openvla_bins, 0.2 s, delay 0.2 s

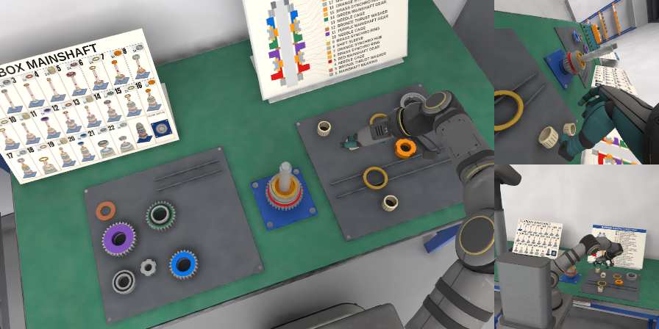R 261 -51 990, -7 10 99, -98 18 -8, 40, tips 12 4 97, 12 75 98, 5 36 62. Base. Camera 983, -5 -42 -91

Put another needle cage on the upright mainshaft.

131 128 130 129 127 126 124 128 128 128 128 128 128 128 128 128 128 128 128
